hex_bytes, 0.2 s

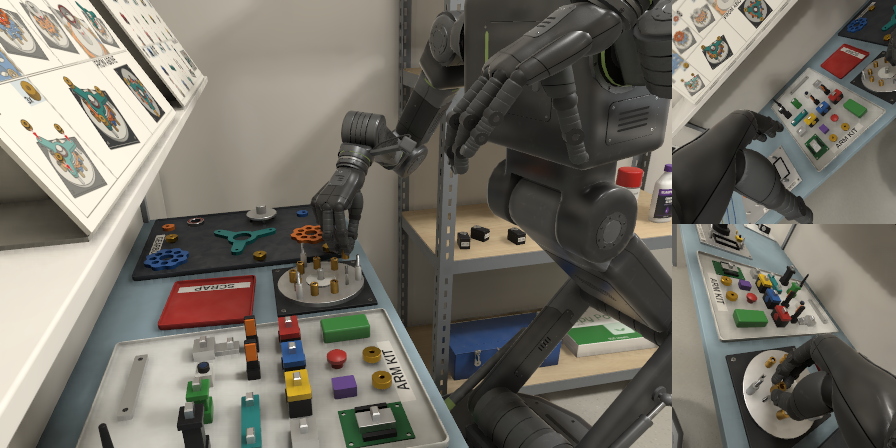R 2 381 829, 3 99 -14, -57 -10 -82, 5, tips 15 36 124, 23 54 125, 6 57 125, -10 43 56, -22 42 51. L 173 133 488, 1 100 0, 100 -1 -3, 96, tips 15 12 123, 21 -106 124, 4 -106 125, -13 -107 122, -28 -104 102. Base. Camera 1185, -2 38 93, 100 4 0

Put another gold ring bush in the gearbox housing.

7F97F584B800800800FFF800800800800800800800800800800800800800800800800800800800800800000800800800800800800800800800800800800800800800800800800
